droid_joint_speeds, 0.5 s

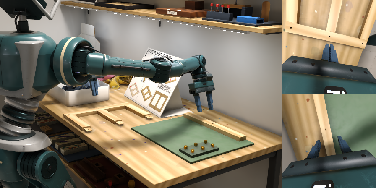R joints 75 53 -73 46 -118 96 113, 499 -587 886, -19 -28 -94, -85 53 2, 56. L joints 63 6 -57 72 -109 100 -66, 487 -28 889, -17 -26 -95, -84 54 0, 2. Torso joints 369. Base. Camera -1180 -1042 1445, 87 40 -28, 42 -91 1

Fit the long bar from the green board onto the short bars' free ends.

[-0.06, -0.05, -0.01, -0.12, -0.01, -0.10, -0.01, 0.49, 0.00, 0.00, 0.00, 0.00, 0.00, 0.00, 0.00, 0.94, 0.000, 0.000, 0.000, 0.000]
